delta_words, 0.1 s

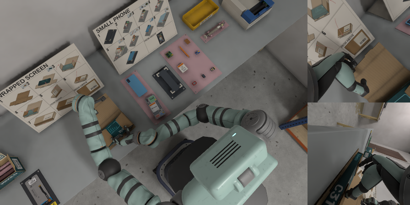R -186 1172 149, -60 52 61, -73 -4 -68, 52, tips 10 -6 103, 13 80 105, 5 37 62. L -304 1108 265, 23 94 -26, 63 -35 -69, 29, tips 13 -10 91, 13 -67 90, 5 -37 62. Base. Camera 1984, 0 97 26, 100 0 0

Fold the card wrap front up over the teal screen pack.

R left 1 down 9 away 2 tipright 1 close 2t507501501i508498501m500499500 L right 1 down 1 near 3 tipnear 1 tipright 1 close 4t500500500i501508500m500500500 B500500500
